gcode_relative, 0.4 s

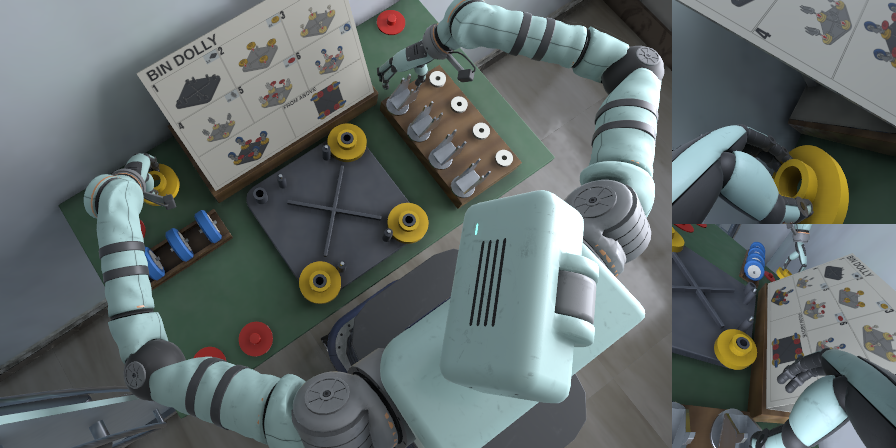R 508 -241 150, 1 -1 -100, 55 84 0, 53, tips 13 7 105, 20 73 105, 5 72 105. L 632 297 109, 1 0 -100, -90 43 -1, 35, tips 13 -14 104, 20 -61 105, 5 -62 106. Base. Camera 125 196 1089, 22 -15 -96, -57 -82 0

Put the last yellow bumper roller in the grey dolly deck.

T1 G91 G1 X1.9 Y-87.3 Z-6.7 A0.4 B0.4 C8.0 S53.6
T2 G91 G1 X-82.4 Y-12.3 Z19.8 A0.1 B0.2 C-6.5 S19.5
